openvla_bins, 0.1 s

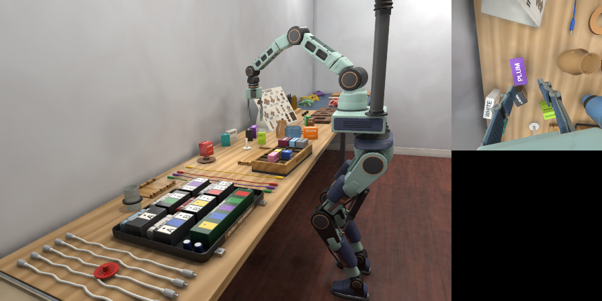R 184 -205 1896, 8 96 27, 98 -2 -20, 58. Base. Camera 1235, -7 -96 -28

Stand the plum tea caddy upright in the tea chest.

126 130 135 128 133 129 108 128 128 128
